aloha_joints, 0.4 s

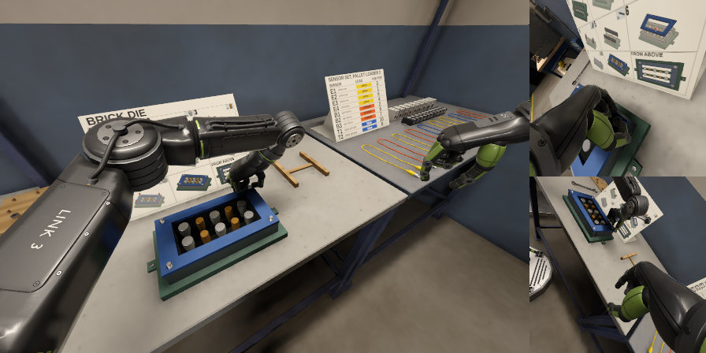R joints 100 78 -67 97 119 -92 -32, 401 -357 201, 0 0 -100, 50 87 0, 19, tips 15 23 124, 15 71 126, 7 43 74, -10 40 66, -21 40 60. L joints 104 1 -104 66 90 -115 149, 519 53 65, 1 -1 -100, -1 -100 1, 12, tips 22 -26 107, 18 -64 107, 6 -43 74, -10 -40 66, -21 -39 59. Torso joints 309. Base. Camera 109 -2 440, 78 0 -62, 0 -100 0
[1.818, 0.009, -1.817, 1.155, 1.576, -2.011, 2.607, 0.13, 0.022, -0.026, 0.107, 0.018, -0.064, 0.107, 0.006, -0.043, 0.074, -0.010, -0.040, 0.066, -0.021, -0.039, 0.059, 1.748, 1.354, -1.171, 1.691, 2.073, -1.599, -0.557, 0.20, 0.015, 0.023, 0.124, 0.015, 0.071, 0.126, 0.007, 0.043, 0.074, -0.010, 0.040, 0.066, -0.021, 0.040, 0.060, 0.309, 0.000, 0.000, 0.000]

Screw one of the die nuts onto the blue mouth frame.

[1.836, -0.011, -1.839, 1.181, 1.630, -2.009, 2.647, 0.11, 0.017, -0.029, 0.106, 0.017, -0.066, 0.108, 0.006, -0.044, 0.074, -0.010, -0.040, 0.066, -0.021, -0.039, 0.059, 1.749, 1.352, -1.171, 1.685, 2.073, -1.602, -0.558, 0.20, 0.015, 0.023, 0.124, 0.016, 0.071, 0.125, 0.007, 0.043, 0.074, -0.010, 0.040, 0.065, -0.021, 0.040, 0.060, 0.308, 0.000, 0.000, 0.001]
